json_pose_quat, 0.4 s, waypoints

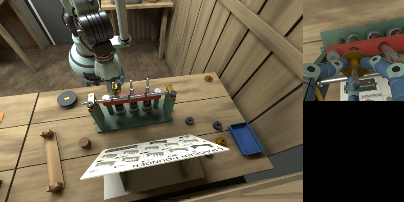R 345 131 219, -3 1 -100, 64 77 -1, 22, tips 0 -17 146, 17 10 146, -17 10 146. Base. Camera 754 192 685, -55 14 -82, 19 98 4
{"arm": {"position": [0.345, 0.131, 0.219], "rotation": [0.016, -0.341, -0.940, -0.002], "gripper": 0.022, "thumb": [0.000, -0.017, 0.146], "index": [0.017, 0.010, 0.146], "middle": [-0.017, 0.010, 0.146]}, "base": [0.000, 0.000, 0.000]}

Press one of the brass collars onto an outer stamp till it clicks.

{"arm": {"position": [0.353, 0.132, 0.251], "gripper": 0.045, "thumb": [0.000, -0.031, 0.146], "index": [0.027, 0.016, 0.146], "middle": [-0.027, 0.015, 0.146]}}
